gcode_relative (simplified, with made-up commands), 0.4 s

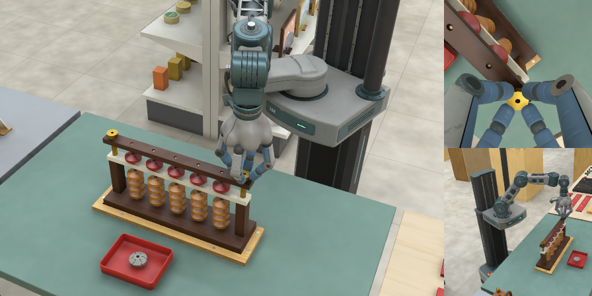R 548 210 226, 0 1 -100, -40 92 1, 21, tips 0 -20 156, 20 0 157, 0 20 157, -20 0 156. Base. Camera 1262 828 1044, -56 -54 -62, -70 71 1

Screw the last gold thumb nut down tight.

G91 G1 X0.2 Y0.2 Z0.3 A-0.3 B0.1 C-51.1 S5.9
